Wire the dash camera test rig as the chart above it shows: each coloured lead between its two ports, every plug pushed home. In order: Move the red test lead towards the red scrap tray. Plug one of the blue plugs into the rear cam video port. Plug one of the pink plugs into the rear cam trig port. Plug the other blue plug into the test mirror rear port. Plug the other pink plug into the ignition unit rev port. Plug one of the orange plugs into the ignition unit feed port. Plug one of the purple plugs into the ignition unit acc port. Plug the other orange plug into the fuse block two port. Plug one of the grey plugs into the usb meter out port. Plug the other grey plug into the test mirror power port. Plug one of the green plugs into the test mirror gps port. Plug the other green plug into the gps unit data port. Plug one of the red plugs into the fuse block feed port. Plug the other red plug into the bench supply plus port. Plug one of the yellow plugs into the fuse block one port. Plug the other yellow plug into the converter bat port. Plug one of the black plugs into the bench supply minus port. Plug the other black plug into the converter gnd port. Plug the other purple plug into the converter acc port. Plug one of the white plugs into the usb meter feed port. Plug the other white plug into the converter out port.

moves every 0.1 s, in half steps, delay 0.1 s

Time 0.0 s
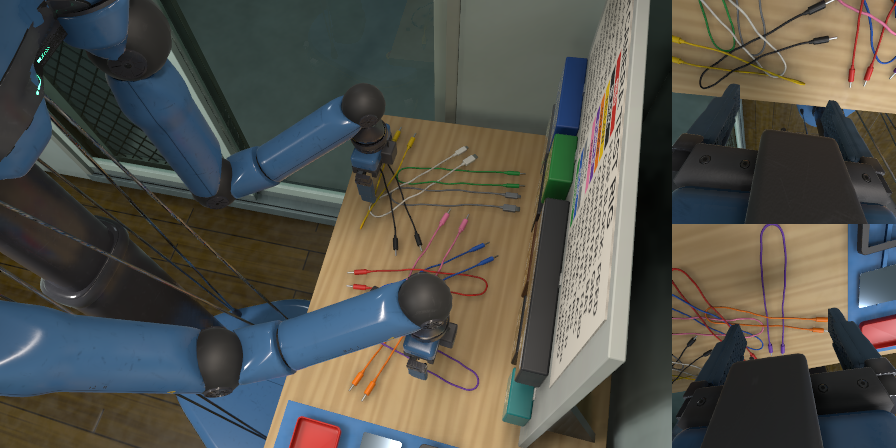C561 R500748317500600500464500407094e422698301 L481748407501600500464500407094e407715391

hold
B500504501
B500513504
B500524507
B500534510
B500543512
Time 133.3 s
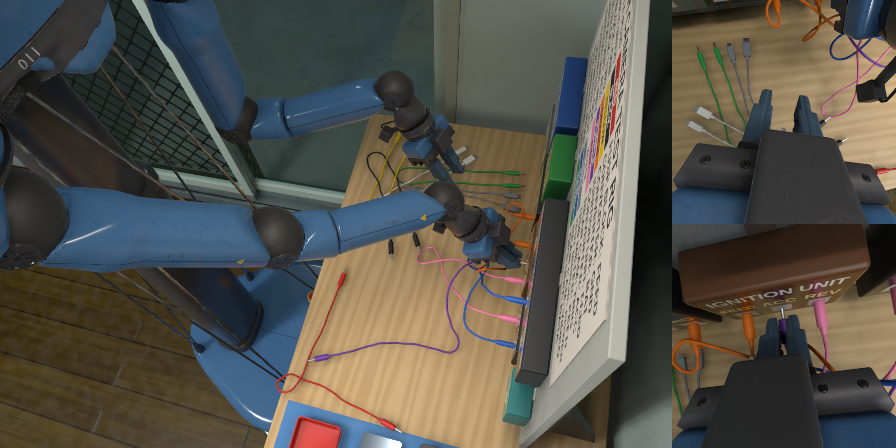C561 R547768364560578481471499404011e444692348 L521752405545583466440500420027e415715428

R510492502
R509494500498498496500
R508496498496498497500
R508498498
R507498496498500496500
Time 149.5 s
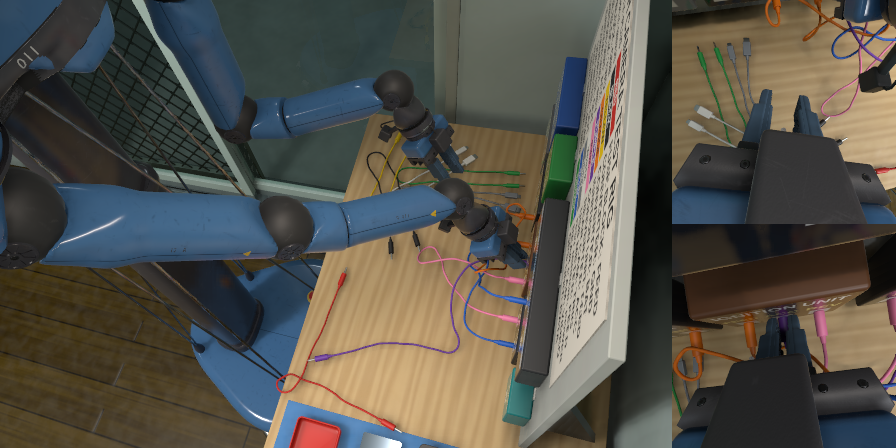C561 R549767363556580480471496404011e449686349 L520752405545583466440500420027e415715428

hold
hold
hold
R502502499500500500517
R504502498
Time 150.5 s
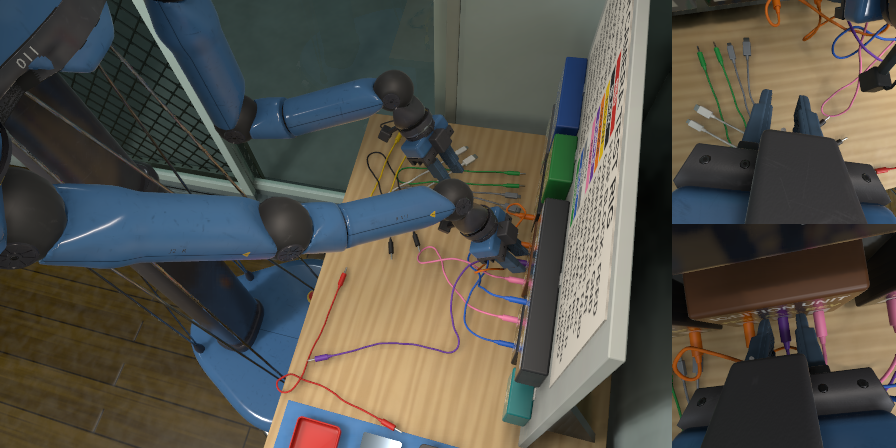C561 R549767363557580480471496404027e448687349 L520752405545583466440500420027e415715428

hold
R503496501 L517514502502496504505
R498488501 L535528502506492508500
R489478505 L551542503508488512500
R477474507 L561550505509484513500
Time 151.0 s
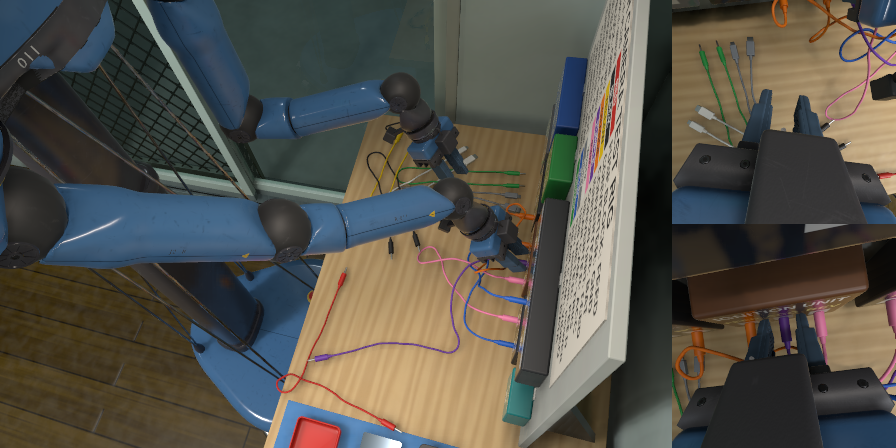C561 R549765363557580480472496404028e445691348 L526756406543585471444500417027e423715428

R463476510501500502500 L563550504509482513500
R450480512 L560546503509484513500
R438482516501498502500 L555546503507486514500
R431484515499498503500 L551544503506488512500
R423482517499498503500 L543538500505490509500
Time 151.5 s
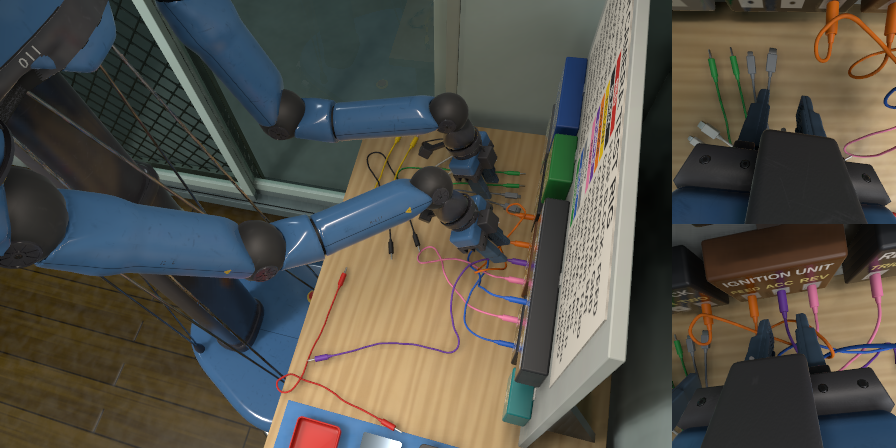C561 R536759367556581481473497404028e429702345 L542770406534592483456500410032e445711425

R418480520501496502500 L535534498503492505500
R420476514501492502500 L526528498
R425472503499486503500 L519522497501498502500
R434470489500476504500 L513516495
R447470476503464505500 L511512495
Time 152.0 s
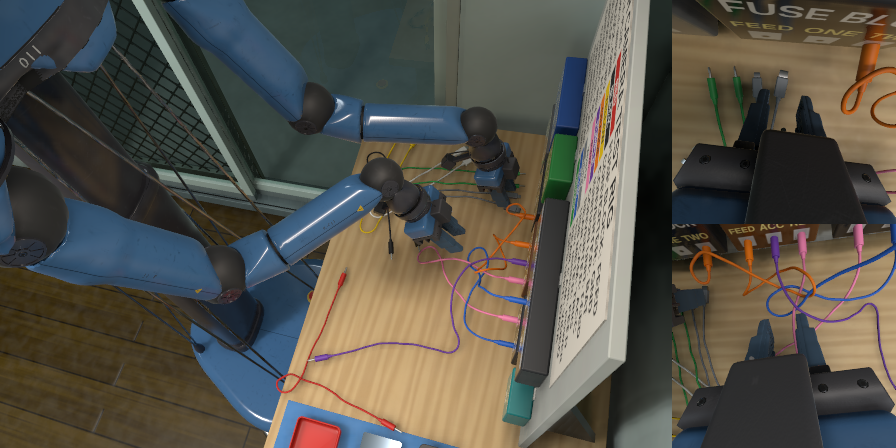C561 R515752370556582487482496402028e411711338 L551778406531594486461500408032e455707423

R460466458503454505500
R469464444501446506500 L502500499
R473462440501440506500
R472462438501438506500
R472462438498440505500
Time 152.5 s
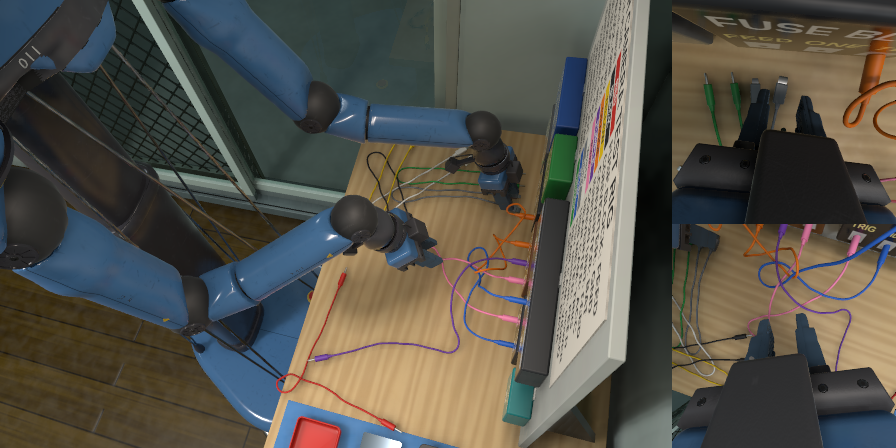C561 R505742357551585515531499405028e400714328 L552780405531594487461500408032e456707423

R472462438498440505500
R476464440498444505500
R480470447498452505500
R484478461498464505500 L500500500
R490486472497476504500
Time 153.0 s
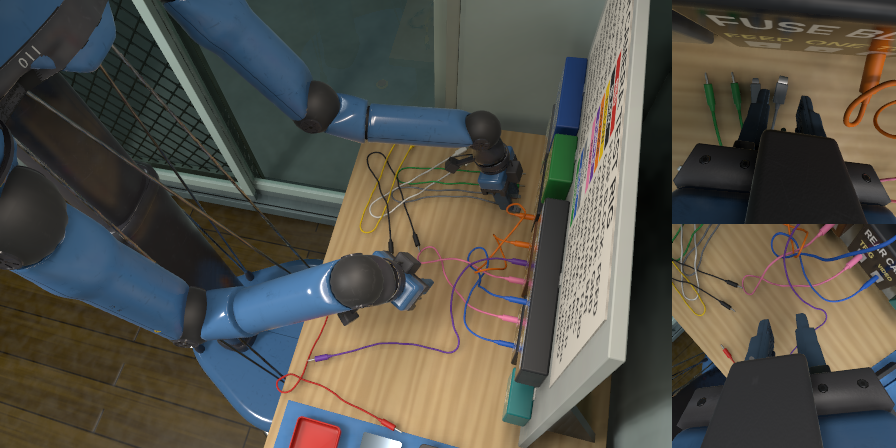C561 R498733341534587536573500432028e405713324 L552780405531594486461500408032e456707423

R494492485496488502500
R497496495498496501500
hold
hold
L500514500500504500495
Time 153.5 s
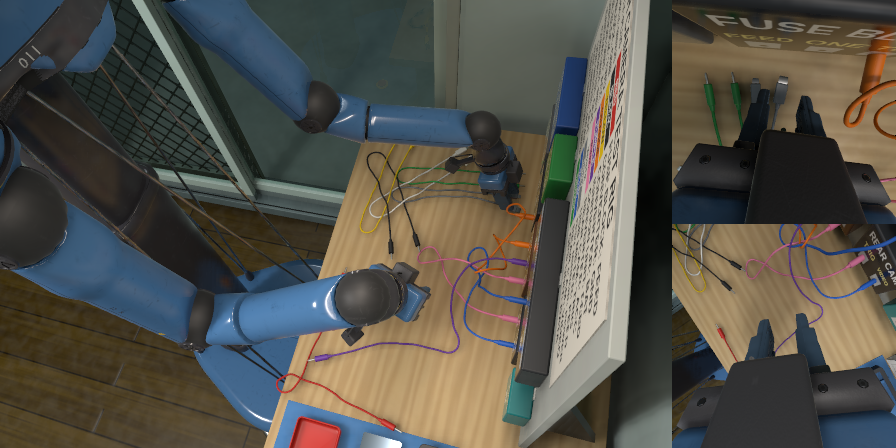C561 R497731338530588538579500438028e407713323 L552780405531594486461500408032e456707423

L500526500501506497500
L500532500501506497500
L500532500500504500500
L500524500
R500500500 L500516500
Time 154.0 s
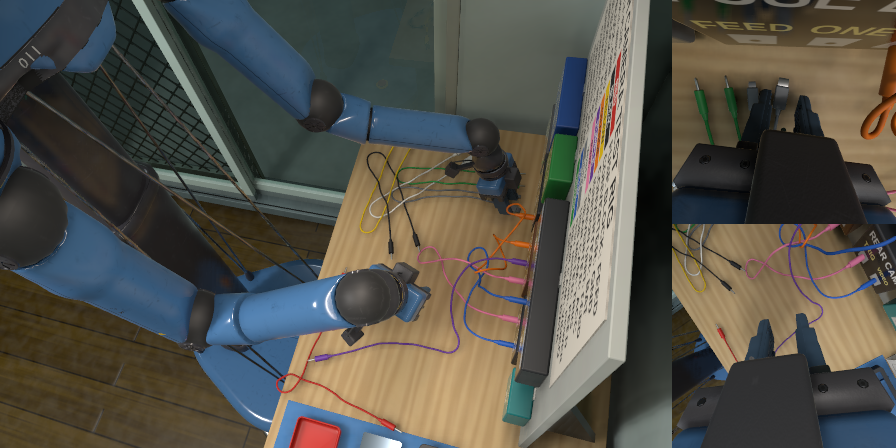C561 R497732338530588538579500438028e407713323 L552787405531594485457500410027e459705423

L500508500
hold
hold
L498498501500500500472
hold
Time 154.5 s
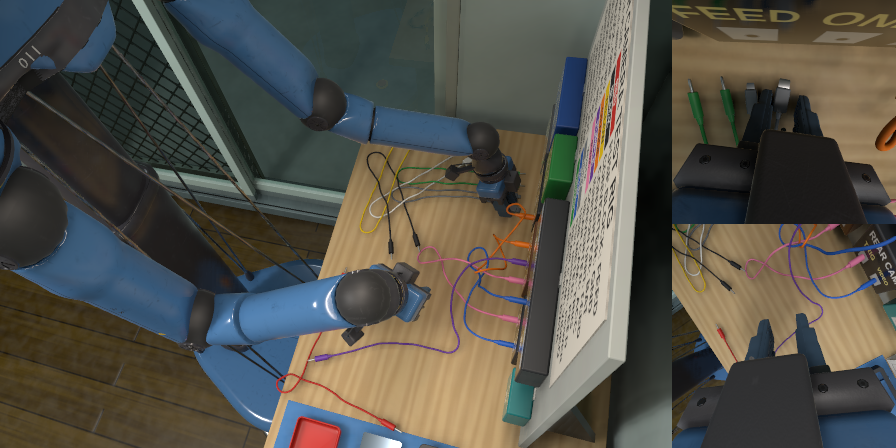C561 R497732338530588538579500438028e407713323 L552789405531594485457500410027e459705423

hold
hold
hold
hold
hold
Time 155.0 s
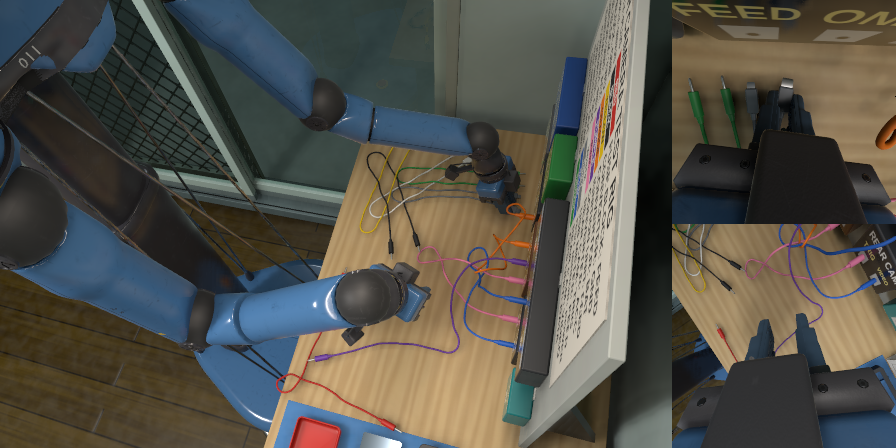C561 R497732338530588538579500438028e407713323 L552789405531594485457500410015e459705423

hold
L500482500
L496464500
L486450503
L476438501
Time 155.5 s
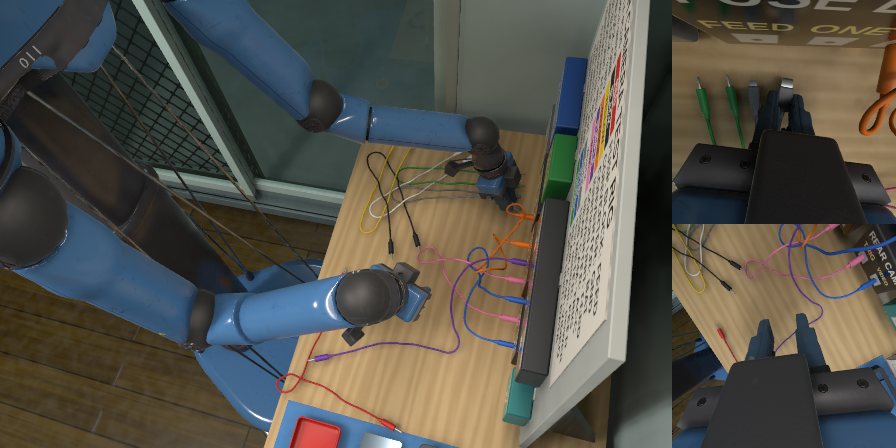C561 R497732338530588538579500438028e407713323 L550782406531594485457500410015e455707424

L474422493500496500500
L475410482500494500500
L475398470500492500500
L476390463500490500500
L478384457500488500500
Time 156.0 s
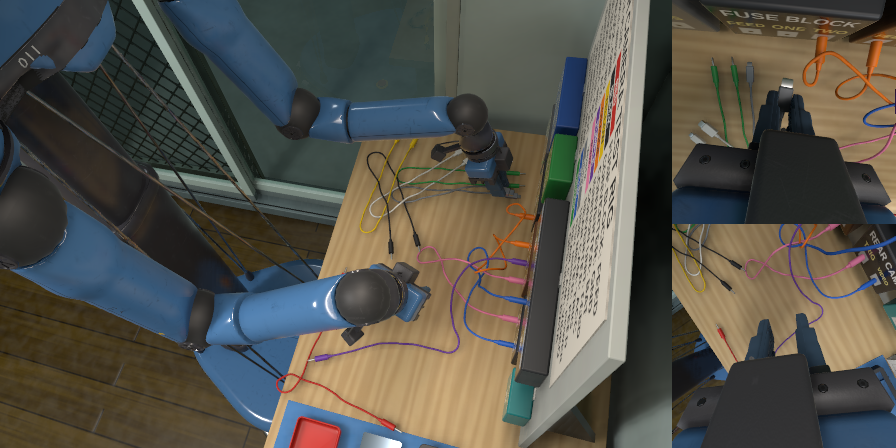C561 R497732338530588538579500438028e407713323 L543756400533594487463501407015e446710423

L482386456498488501500
L502400456498490501500
L524420459500492500500
L540452468
L544482480500498500500
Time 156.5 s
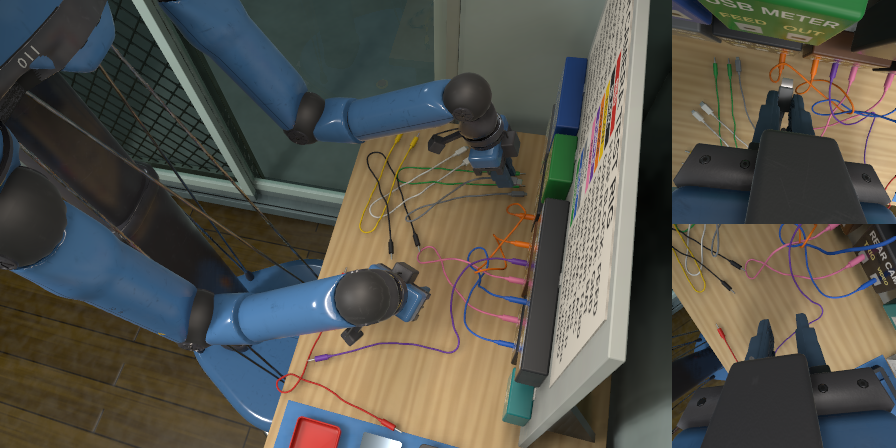C561 R497732338530588538579500438028e407713323 L546732389534593490471500404015e454707417

L537496488
L525498492
L512498496
hold
hold
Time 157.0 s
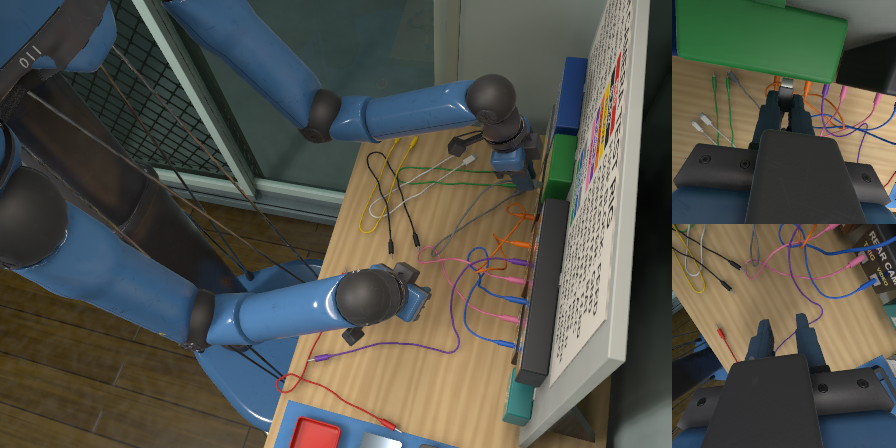C561 R497732338530588538579500438028e407713323 L552732387534593490471500404015e459704415

hold
hold
L503500501
L504500503
L505498502
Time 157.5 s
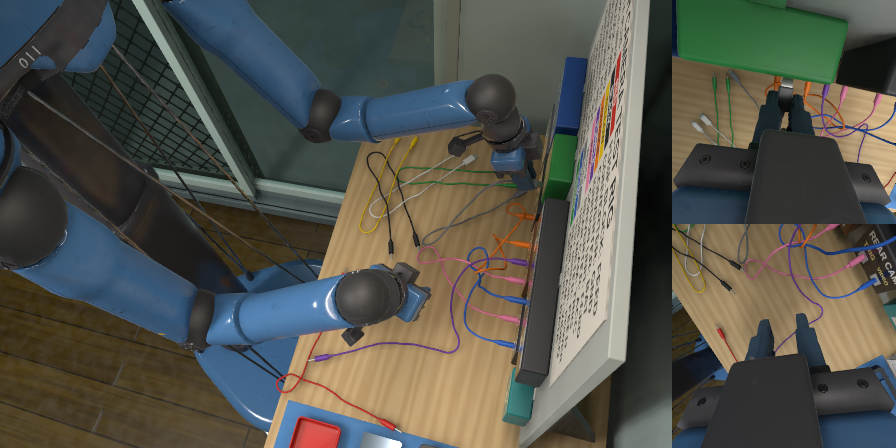C561 R497732338530588538579500438028e407713323 L552732387534593490471500404015e460704415

L508498498
L510498497
L512496496500500500500
L515496494
L518496495
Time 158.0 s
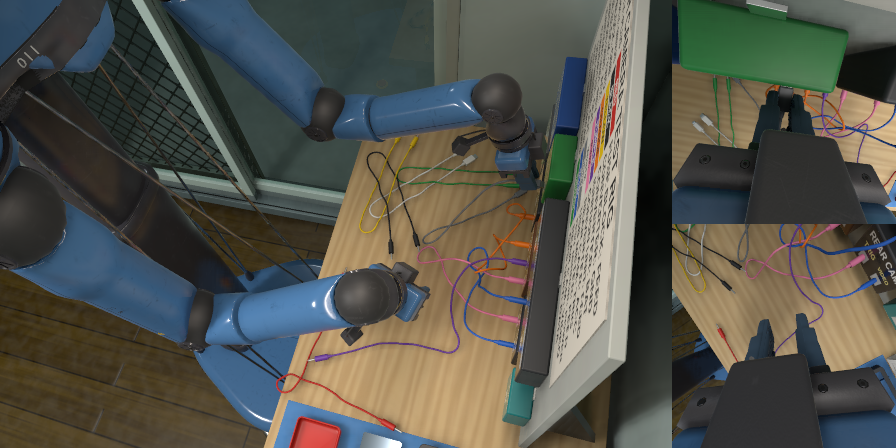C561 R497731338530588538579500438028e407713323 L553732387532594490471500404015e462702415

L520496494
L524494494
L524494494
L524494494
L529494492
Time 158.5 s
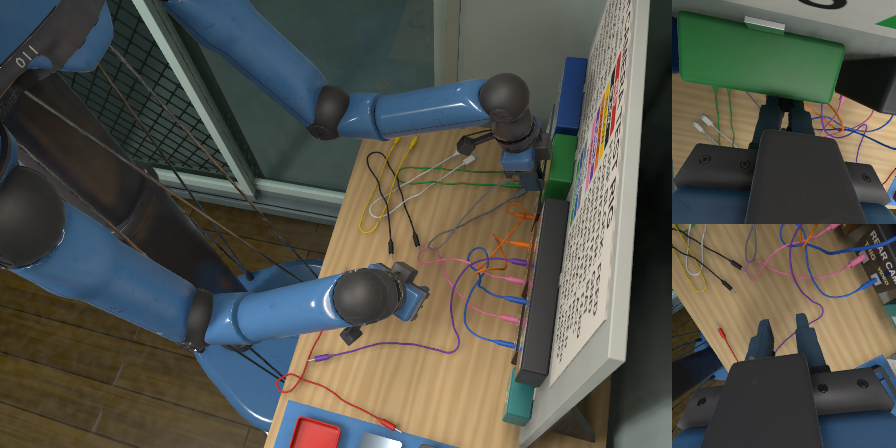C561 R496731338530588538579500438028e407713323 L555732387531595491471500404015e465701414

L506504499500500500500
L504504500
hold
hold
hold
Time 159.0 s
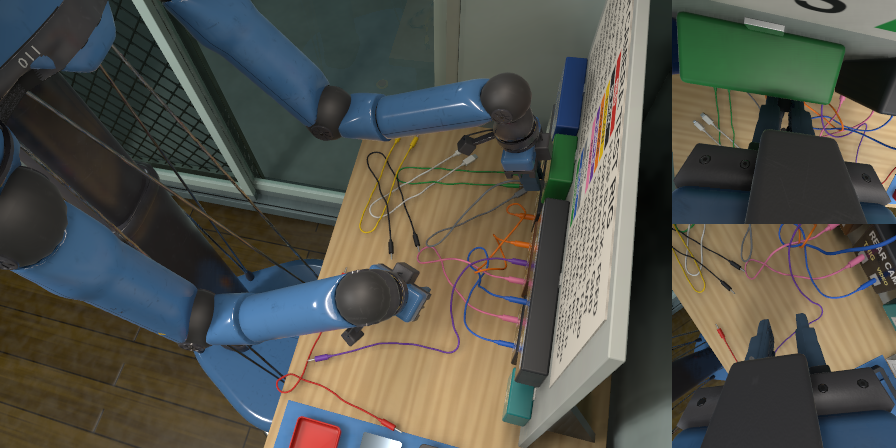C561 R497731338530588538579500438028e407713323 L554732387530595491471500404015e464701414

hold
L504502500
hold
hold
hold
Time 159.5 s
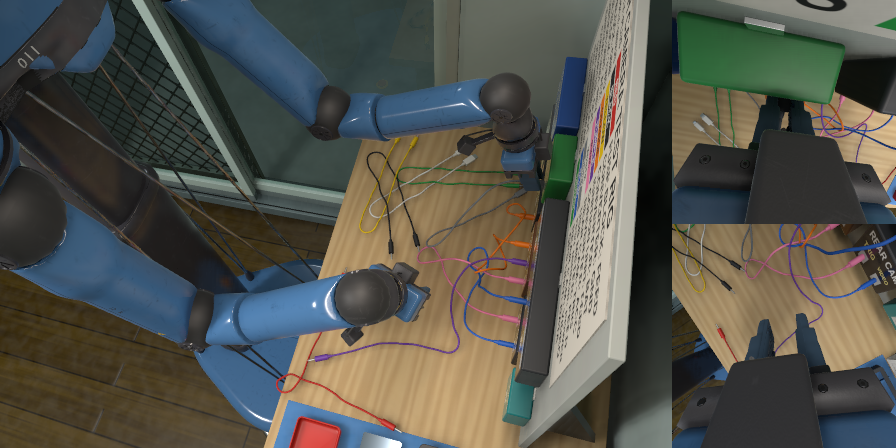C561 R497731338530588538579500438028e407713323 L554732387531595491471500404015e464701414

L502502499500500500515
L504502500
hold
hold
hold
L499500498
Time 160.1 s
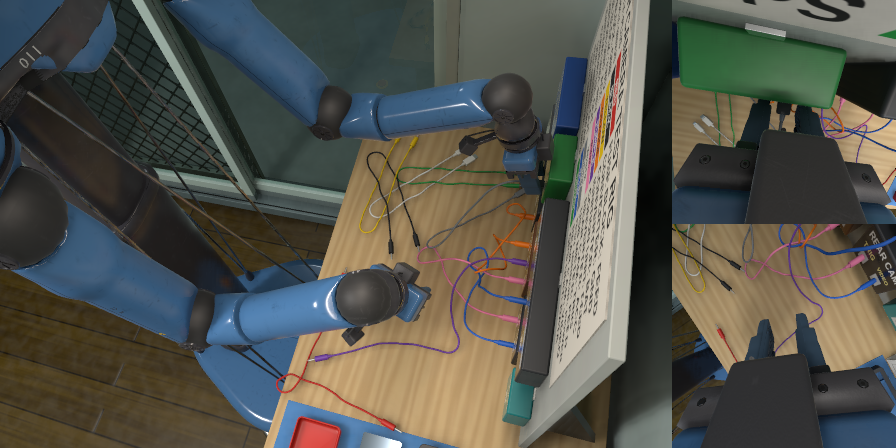C561 R497732338530588538579500438028e407713323 L555733387530595491471500404030e464701414

hold
hold
hold
hold
L496500502
L493500504
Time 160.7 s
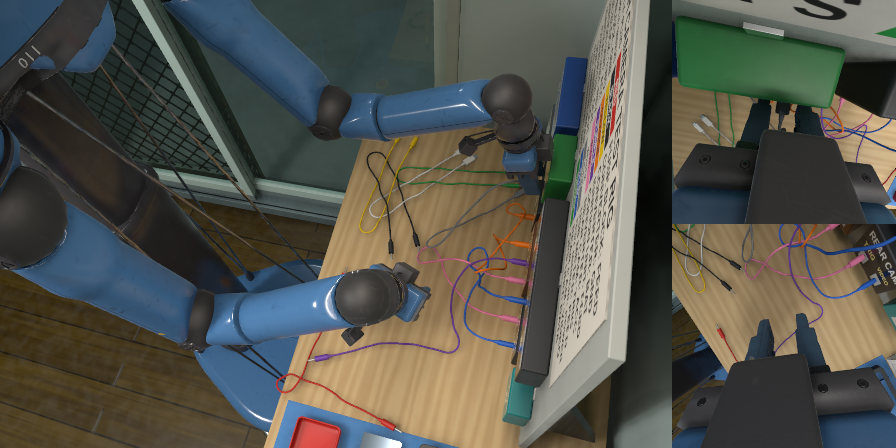C561 R497732338530588538579500438028e407713323 L555733386530595491471500404030e464701414

L490498503
L492498502
L494500501
hold
hold
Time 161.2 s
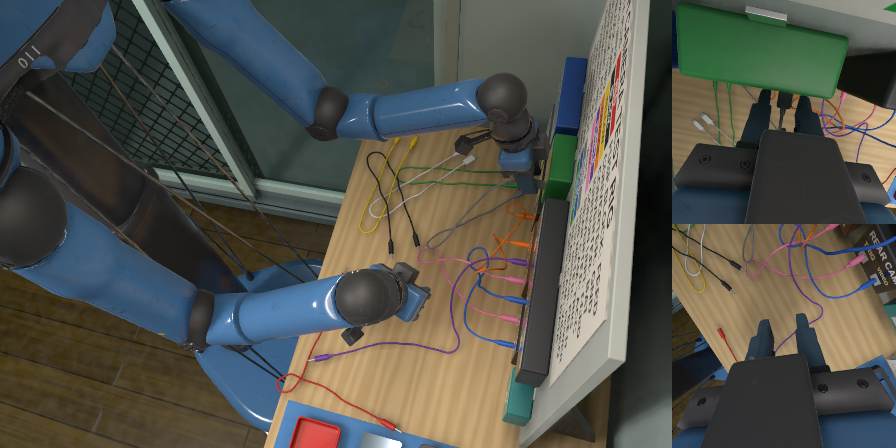C561 R497732338530588538579500438028e407713323 L553732387531595491471500404030e463702415

hold
hold
L500498500500500500470
hold
hold
hold
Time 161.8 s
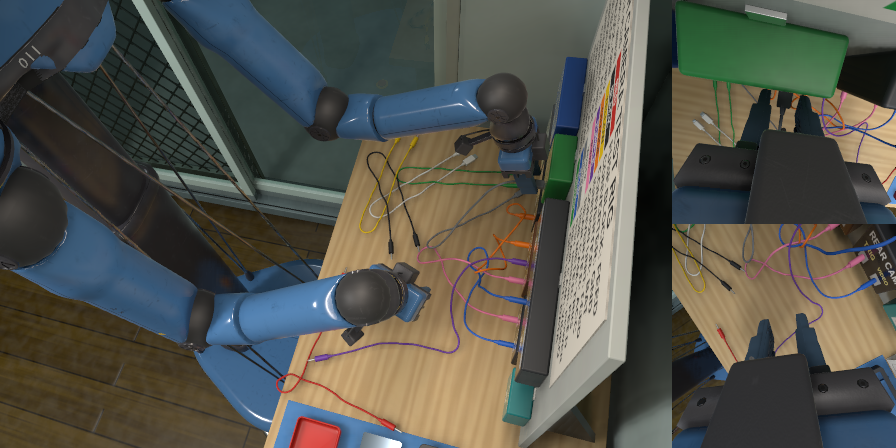C561 R497732338530588538579500438028e407713323 L553732387530595491471500404024e463702414

hold
hold
hold
hold
L502500499
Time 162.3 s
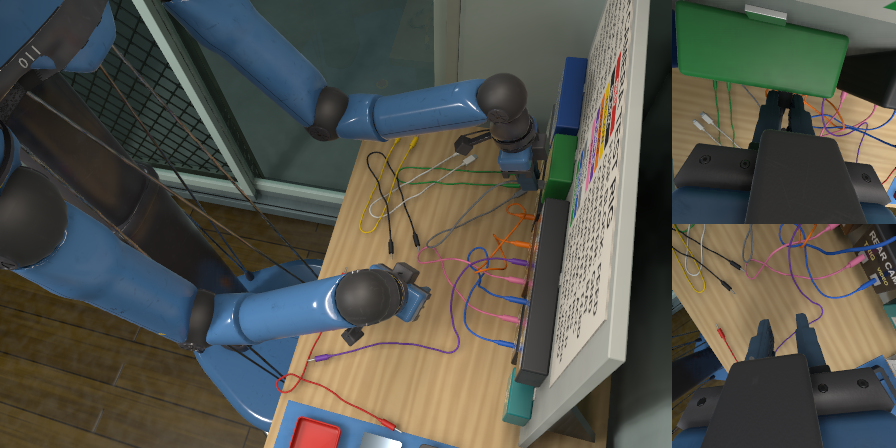C561 R497732338530588538579500438028e407713323 L553732387530595491471500404015e463702414

L506500499
L510498497
L516498496
L520498494
L524498494
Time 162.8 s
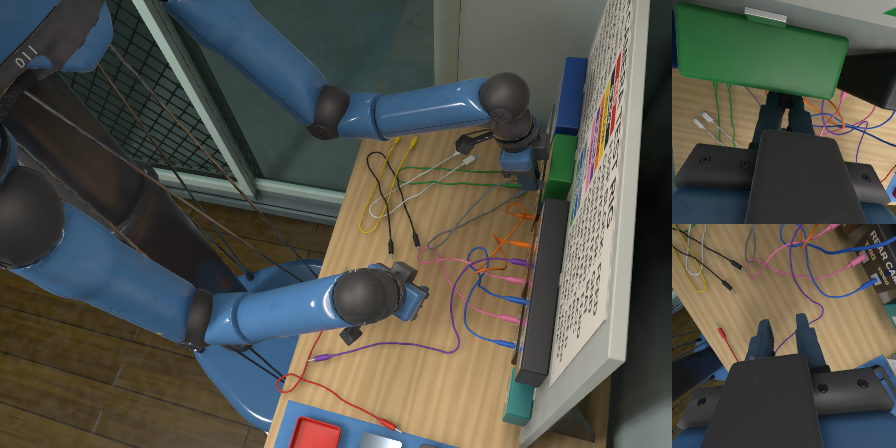C561 R496731338530588538579500438028e407713323 L553732387528595491471500404015e465701414

L528498492
L532498492
L508506498500500500500
hold
hold
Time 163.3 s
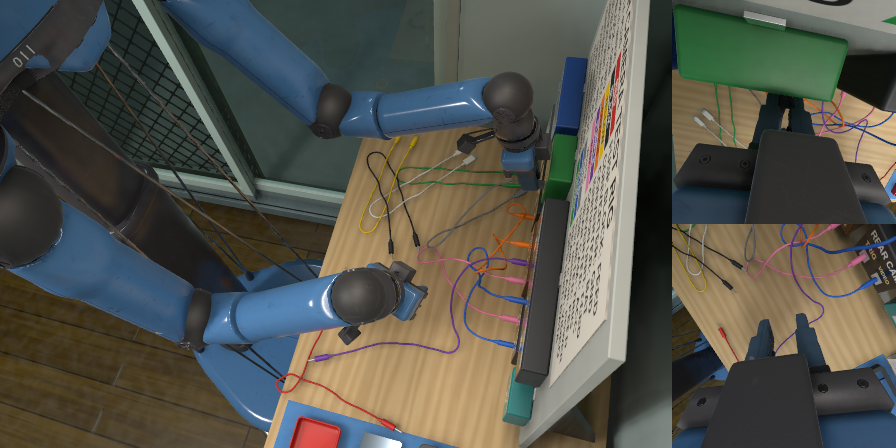C561 R497731338530588538579500438028e407713323 L553732387527596492471500404015e465700414

hold
L510504497
hold
L504502498500500500500
hold
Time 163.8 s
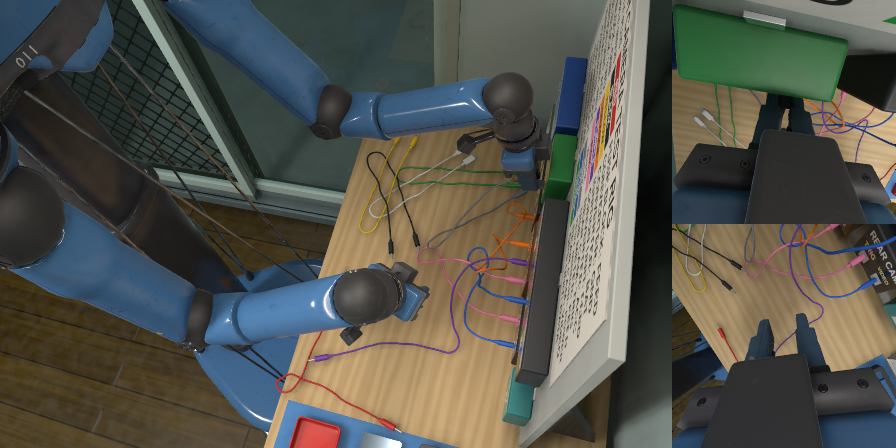C561 R497731338530588538579500438028e407713323 L553732387527596492471500404015e465701414

hold
hold
L500500500
hold
hold
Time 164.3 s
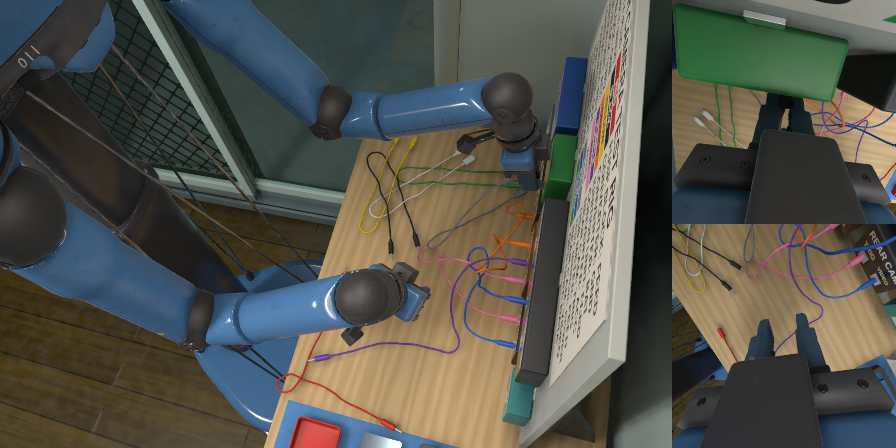C561 R497732338530588538579500438028e407713323 L553732387527596492471500404015e465701414

hold
L500500500500500500515
L504502498
L506502499
L506504499
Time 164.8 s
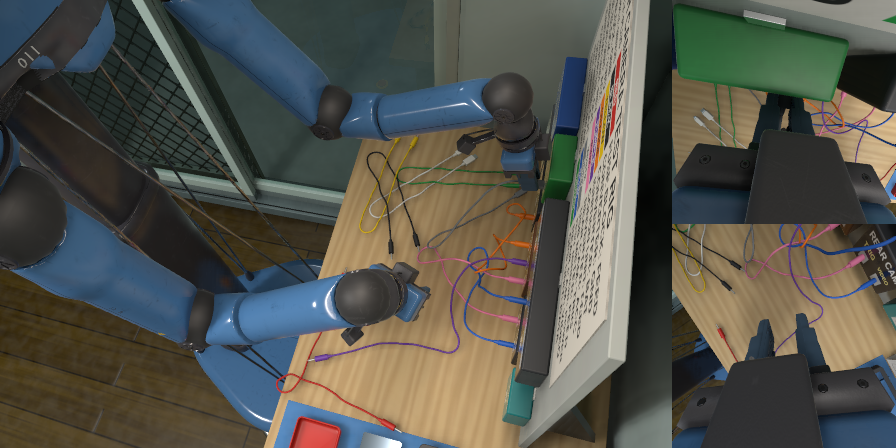C561 R497731338530588538579500438028e407713323 L553732387527596492471500404017e465701414

hold
hold
hold
hold
hold
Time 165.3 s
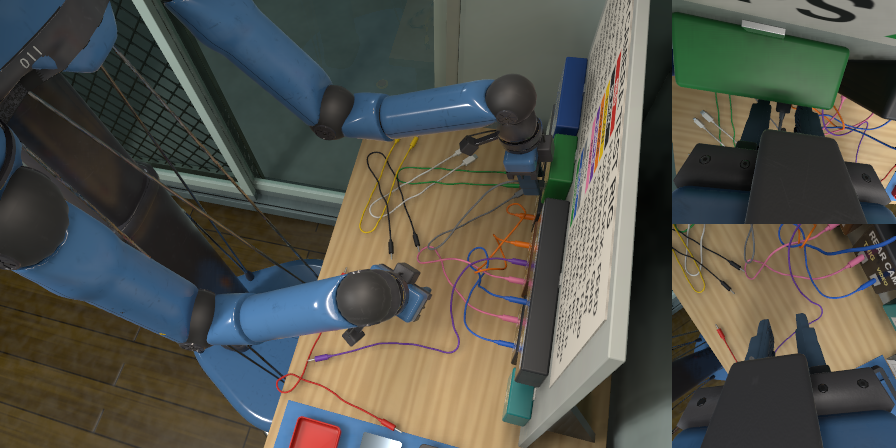C561 R497732338530588538579500438028e407713323 L554733387527596492471500404030e465700414

hold
L488482504500500500497
L472466510
L448464525
L428470539
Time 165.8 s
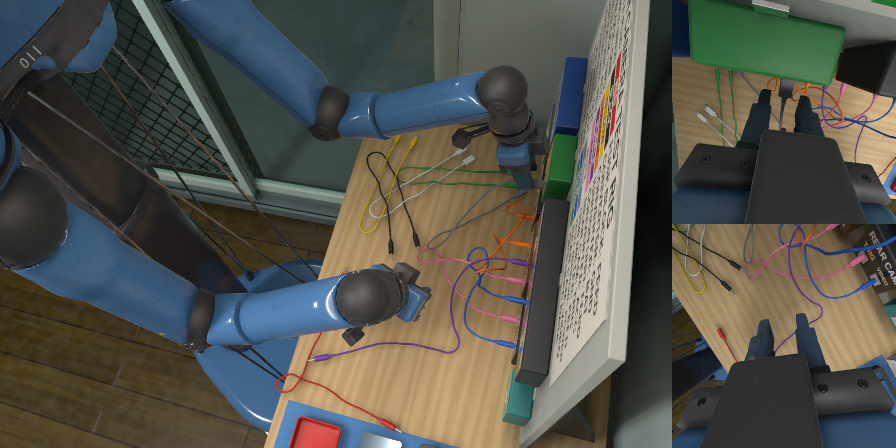C561 R497732338529588538579500438028e407713323 L548727389528596492471500404027e461703415

L418484556499496498500
L424504571498488496500
L462542578497472490500
L504578577498458483500
L529600566500450482500
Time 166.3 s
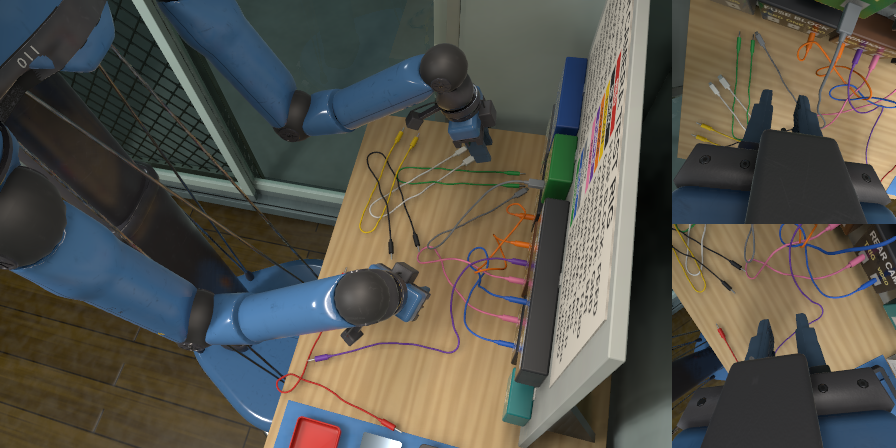C561 R497731338530588538579500438028e407713323 L535734408536593496491500400027e442712424

L541608553501448479500
L543608541502448479500
L541604531505452479500
L536594517506458481500
L532582506506466486500
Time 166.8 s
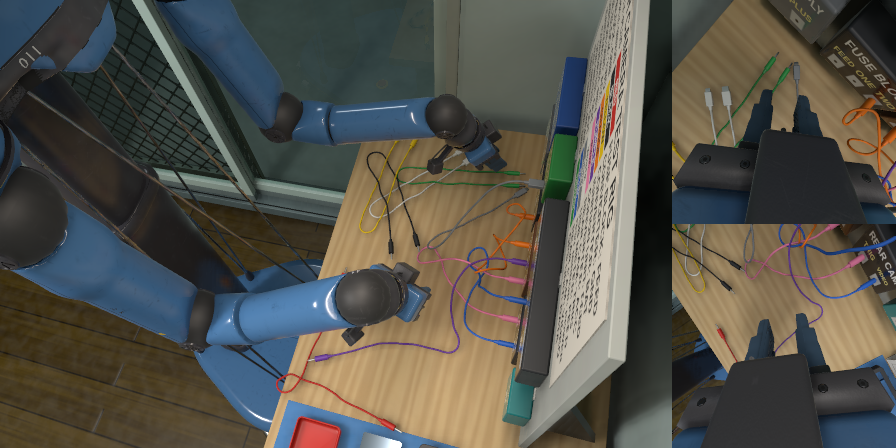C561 R497732338530588538579500438028e407713323 L546762418549585518536500407027e439712424

L533572494505476488500
L535564484503482492500
L535554480502490495500
L534544478501496497500
L527536482
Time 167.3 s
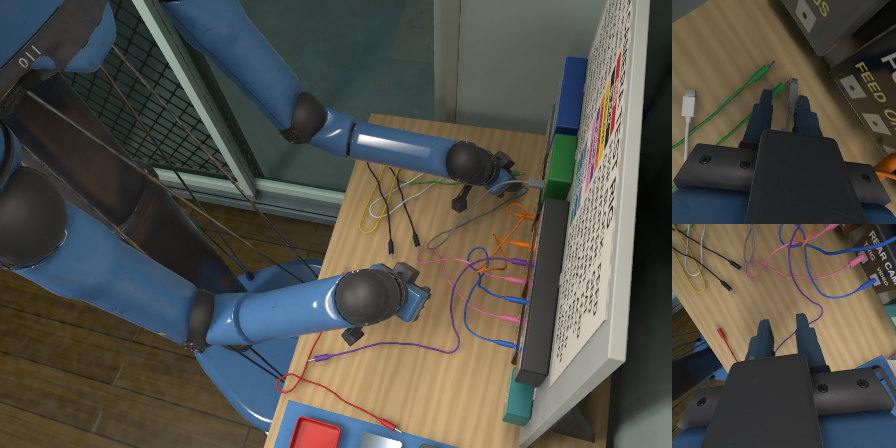C561 R497732338530588538579500438028e407713323 L555779415551581528549500413027e452708419

L519530488
L511522495
L507516496
L504514498
L502514499
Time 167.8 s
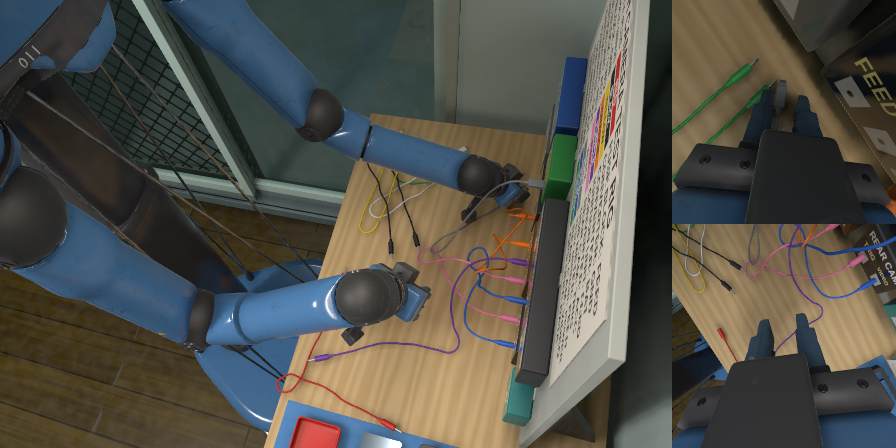C561 R497732338530588538579500438028e407713323 L559785413551581528549499413027e458705417

L502514499
L500512500
L500506500
hold
hold
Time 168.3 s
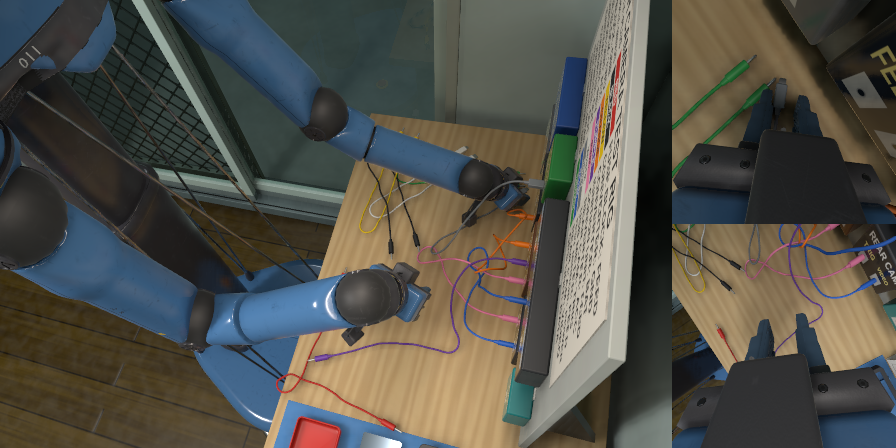C561 R497732338530588538579500438028e407713323 L559788413551581528549499413027e460704416

L500500500
hold
L500500500500500500473
hold
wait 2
L500498500
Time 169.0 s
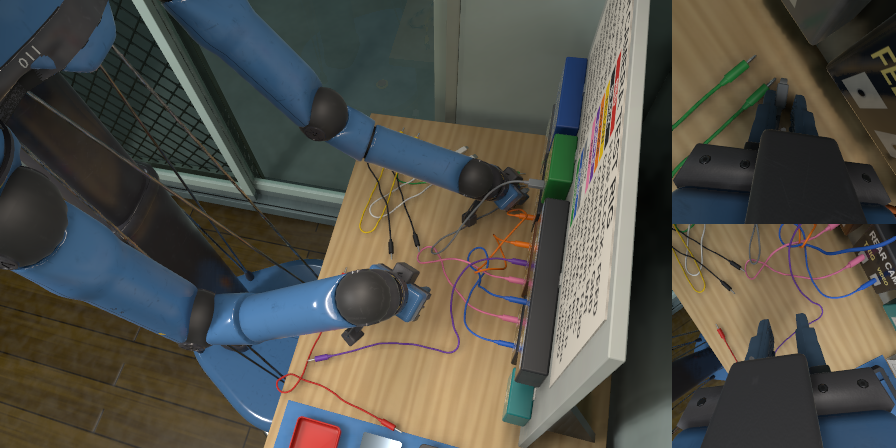C561 R497732338530588538579500438028e407713323 L559788413551581528549499413012e460704416

hold
hold
hold
hold
L498486501
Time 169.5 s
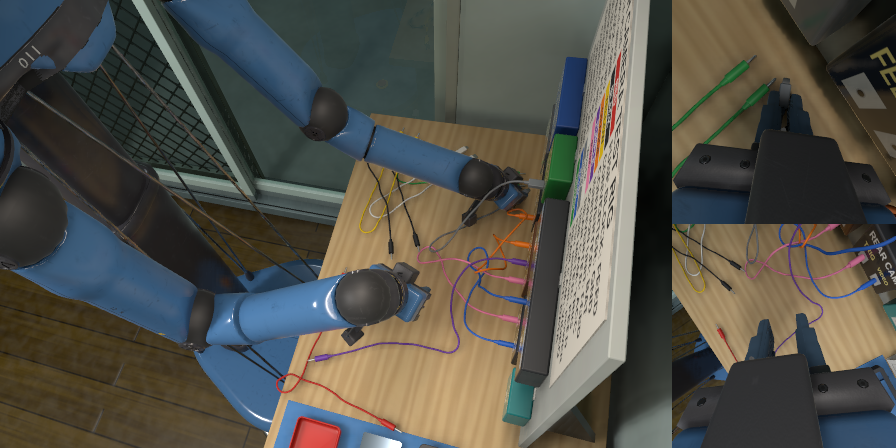C561 R497732338530588538579500438028e407713323 L559788413551581528549499413012e460704416

L496472502
L487462505
L474456511
L462454517
L456452523
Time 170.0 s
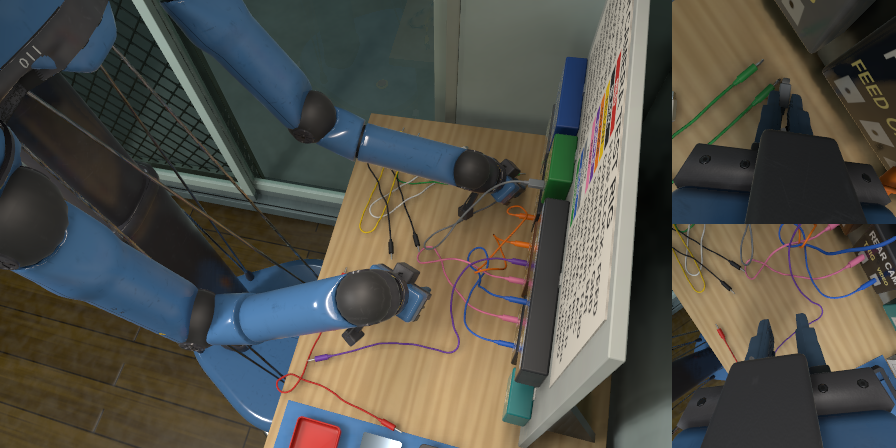C561 R497732338530588538579500438028e407713323 L555779415551581528549499413012e449709420

L453448522502502499500
L453446518503506501500
L449442510501510502500
L446434505500512500500
L444428495500516500500
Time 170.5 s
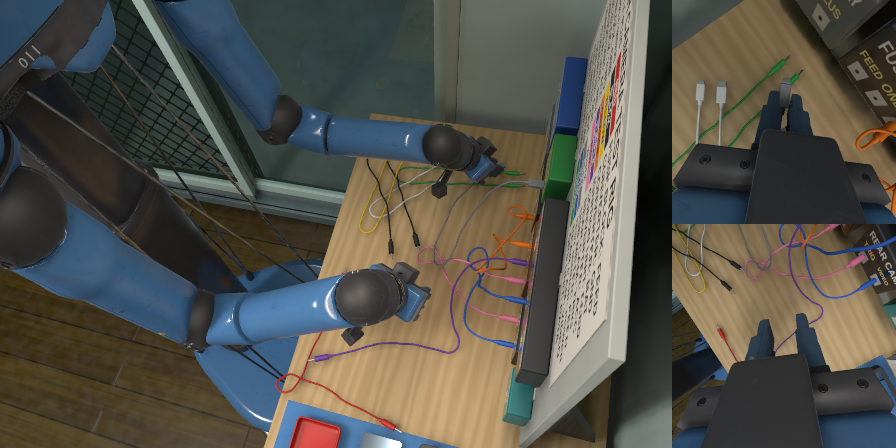C561 R497732338530588538579500438028e407713323 L541763419552581525543499410012e431714425

L443424477501522502500
L448424448501530502500
L456426419500536500500
L466434396500540500500
L478444383501542502500
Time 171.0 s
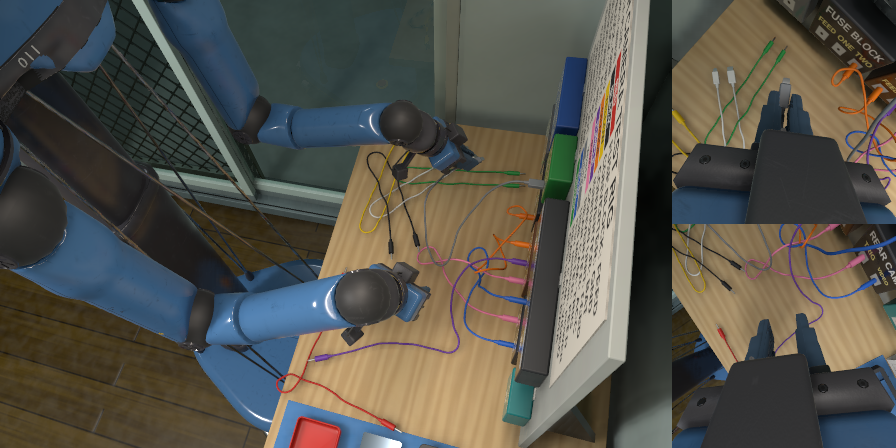C561 R497732338530588538579500438028e407713323 L527742406557581511518500402012e422715427

L486452377501542502500
L493456373500542500500
L500462369500540500500
L512472375500538500500
L541492405498526501500
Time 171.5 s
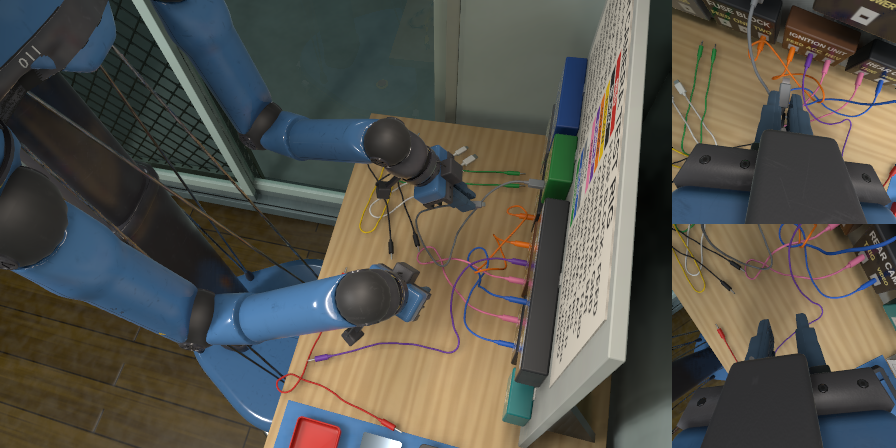C561 R497732338530588538579500438028e407713323 L525730372557582490480501402012e432713418

L565508439498512501500
L569510464
L561504480
L545500488
L528498492
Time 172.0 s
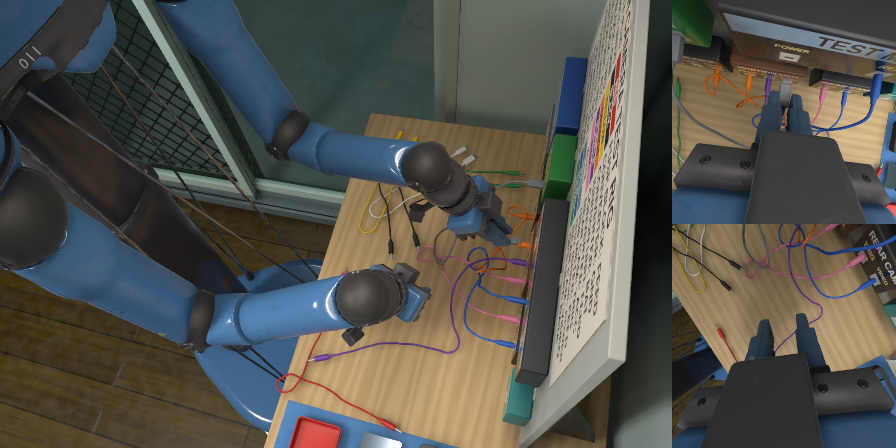C561 R497732338530588538579500438028e407713323 L540731359555582484472501404012e446709410

L513498495
hold
hold
hold
hold
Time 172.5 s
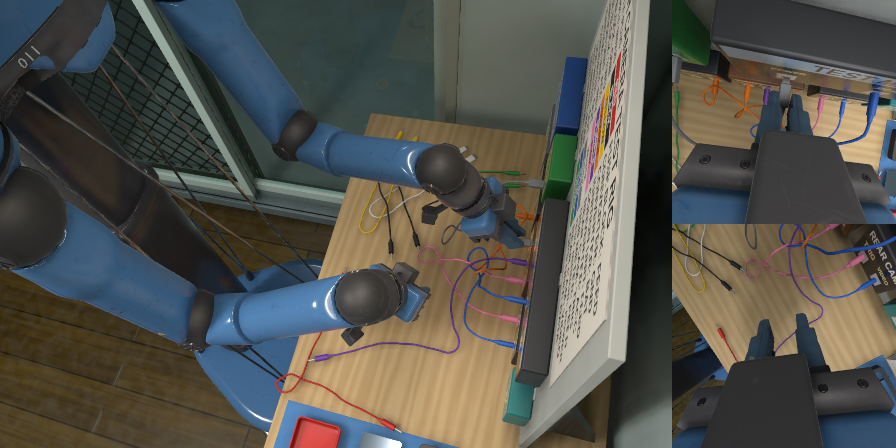C561 R497732338530588538579500438028e407713323 L543731358555582484472501404012e447708409

hold
L502500499
hold
hold
hold
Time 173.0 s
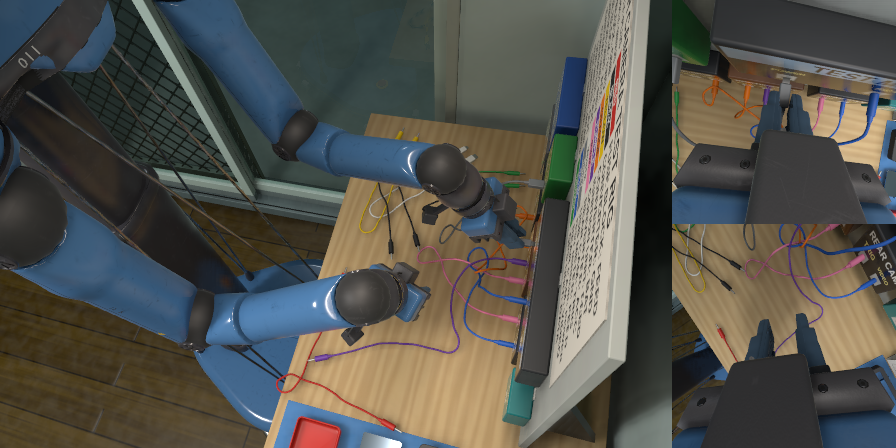C561 R497732338530588538579500438028e407713323 L543731358556582484472501404012e447708409

L503500501
L504498503499502498500
L505498502
L509496500499500498500
L512496498
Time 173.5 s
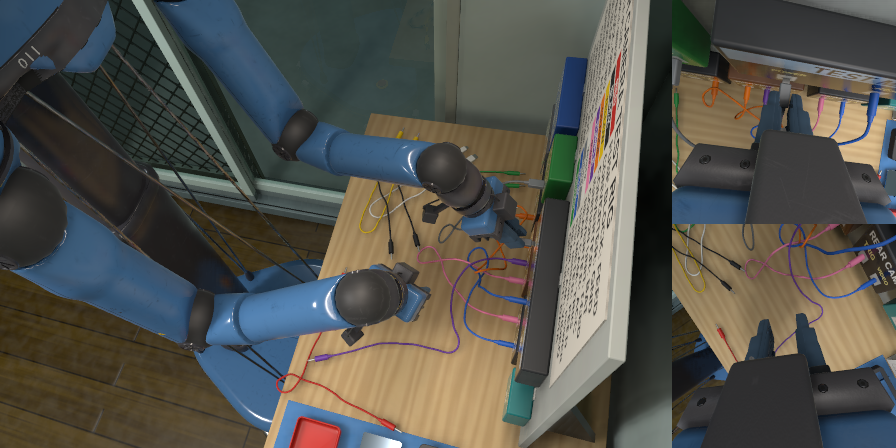C561 R497732338530588538579500438028e407713323 L543731358555582483471500404012e447708409

L516496496
L520496494
L521496493
L524498494
L522500495
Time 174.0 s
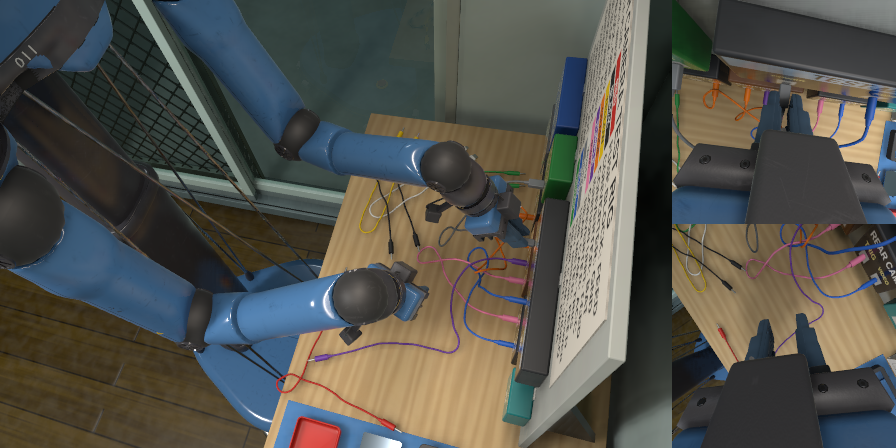C561 R496731338530588538579500438028e407713323 L545731358555582484471500404012e449707408

L526500493
L529500492
L533500490
L536500491
L536500491
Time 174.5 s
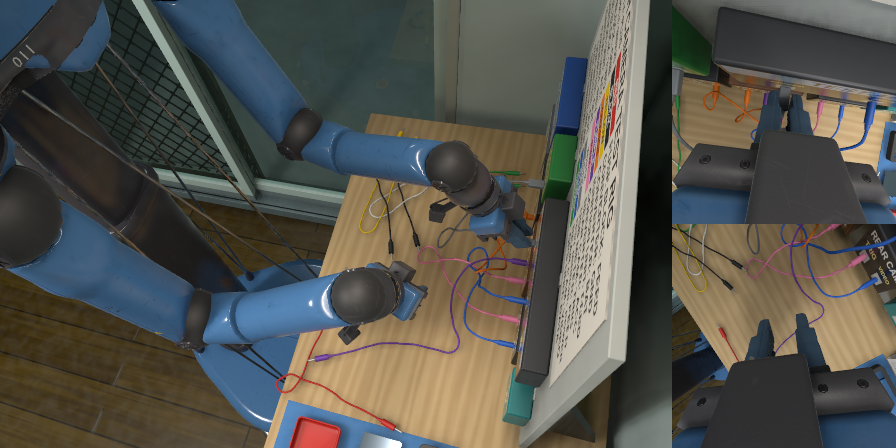C561 R496731339530588538579500438028e407713323 L546730357554583484471500404013e452706407

L533500490
L504504498500500500500
hold
hold
hold
